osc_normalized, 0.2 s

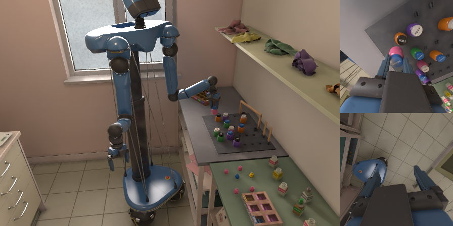R 336 -470 992, 5 -5 -100, 0 -100 5, 94. L 351 425 1010, 11 7 -99, 97 20 12, 35. Base. Camera 1309 -1026 1947, -61 61 -50, 71 70 -2

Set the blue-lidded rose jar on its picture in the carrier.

[0.000, 0.000, 0.000, 0.000, 0.000, 0.000, -1.00, -0.138, 0.129, 0.012, 0.008, -0.021, 0.222, 1.00, 0.000, 0.000, 0.000]
